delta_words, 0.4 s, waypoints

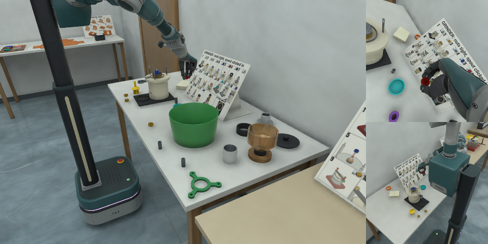R 2 401 1235, -1 100 -2, 56 2 83, 18, tips 15 29 125, 24 60 126, 6 62 125, -10 42 56, -22 42 51. Base. Camera 1333, -2 48 88, 100 4 0

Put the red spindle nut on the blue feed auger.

R left 27 up 12 away 28 tipaway 1 ccw 28 close 15t502517495i498492497m500493497r500500500l500500500 B500500500
